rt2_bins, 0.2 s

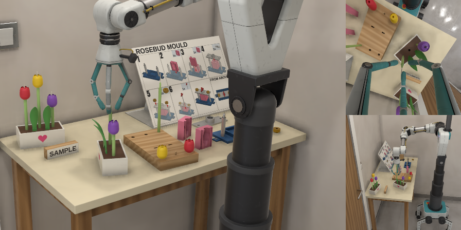R 496 85 174, 0 0 -100, 18 98 0, 34, tips 0 -24 199, 20 12 199, -20 12 199. Camera -847 1065 785, 69 -64 -36, -67 -74 4

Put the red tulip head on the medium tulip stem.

0 115 112 141 129 128 135 194 128 128 128 128 128 128 128 128 128
